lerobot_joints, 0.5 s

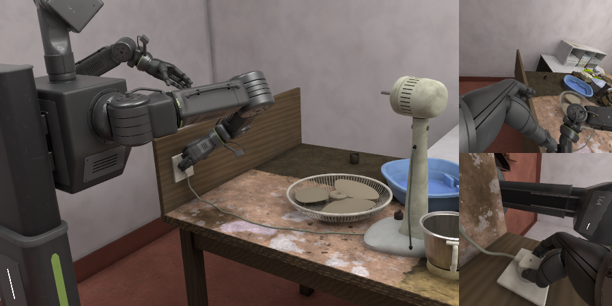R joints 94 23 -123 82 -14 66 1, 438 10 137, 1 80 -60, -100 -3 -5, 24, tips 17 20 104, 18 57 105, 6 56 104, -8 34 48, -17 32 46. L joints 76 54 -55 115 84 -61 83, 515 83 376, -9 -79 -61, -98 -2 17, 81, tips 13 10 103, 18 -89 104, 3 -89 105, -11 -90 102, -24 -88 86. Torso joints 639. Camera -592 -1039 646, 73 61 -31, 63 -78 -7
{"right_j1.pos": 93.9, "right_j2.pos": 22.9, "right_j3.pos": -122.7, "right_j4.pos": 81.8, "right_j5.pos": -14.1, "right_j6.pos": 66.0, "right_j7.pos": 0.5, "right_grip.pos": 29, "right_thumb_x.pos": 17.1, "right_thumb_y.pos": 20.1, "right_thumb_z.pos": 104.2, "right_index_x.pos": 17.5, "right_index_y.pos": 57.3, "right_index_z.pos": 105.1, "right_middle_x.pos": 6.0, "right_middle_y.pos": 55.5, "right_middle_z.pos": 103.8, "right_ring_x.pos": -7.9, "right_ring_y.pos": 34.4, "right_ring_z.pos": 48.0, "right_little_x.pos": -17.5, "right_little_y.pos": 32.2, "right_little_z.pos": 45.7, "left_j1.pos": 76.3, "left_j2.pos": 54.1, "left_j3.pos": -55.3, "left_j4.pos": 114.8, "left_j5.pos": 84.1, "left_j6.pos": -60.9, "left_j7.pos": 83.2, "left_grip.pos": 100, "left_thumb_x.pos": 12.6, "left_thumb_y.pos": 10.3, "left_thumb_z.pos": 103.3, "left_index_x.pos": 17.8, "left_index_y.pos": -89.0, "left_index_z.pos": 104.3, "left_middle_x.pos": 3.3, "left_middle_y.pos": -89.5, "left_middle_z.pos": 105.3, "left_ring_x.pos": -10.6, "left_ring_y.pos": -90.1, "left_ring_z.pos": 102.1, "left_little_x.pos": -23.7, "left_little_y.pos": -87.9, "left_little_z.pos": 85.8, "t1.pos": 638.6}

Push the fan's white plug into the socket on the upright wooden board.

{"right_j1.pos": 93.8, "right_j2.pos": 23.4, "right_j3.pos": -122.6, "right_j4.pos": 82.2, "right_j5.pos": -14.2, "right_j6.pos": 65.8, "right_j7.pos": 0.5, "right_grip.pos": 11, "right_thumb_x.pos": 17.8, "right_thumb_y.pos": 64.1, "right_thumb_z.pos": 79.3, "right_index_x.pos": 17.1, "right_index_y.pos": 31.6, "right_index_z.pos": 94.2, "right_middle_x.pos": 4.1, "right_middle_y.pos": 33.0, "right_middle_z.pos": 93.1, "right_ring_x.pos": -8.0, "right_ring_y.pos": 34.5, "right_ring_z.pos": 47.6, "right_little_x.pos": -16.6, "right_little_y.pos": 32.2, "right_little_z.pos": 45.5, "left_j1.pos": 76.4, "left_j2.pos": 53.7, "left_j3.pos": -55.4, "left_j4.pos": 114.7, "left_j5.pos": 83.9, "left_j6.pos": -61.1, "left_j7.pos": 83.4, "left_grip.pos": 100, "left_thumb_x.pos": 12.6, "left_thumb_y.pos": 10.3, "left_thumb_z.pos": 103.3, "left_index_x.pos": 17.8, "left_index_y.pos": -89.0, "left_index_z.pos": 104.3, "left_middle_x.pos": 3.3, "left_middle_y.pos": -89.5, "left_middle_z.pos": 105.3, "left_ring_x.pos": -10.6, "left_ring_y.pos": -90.1, "left_ring_z.pos": 102.1, "left_little_x.pos": -23.7, "left_little_y.pos": -87.9, "left_little_z.pos": 85.8, "t1.pos": 638.7}
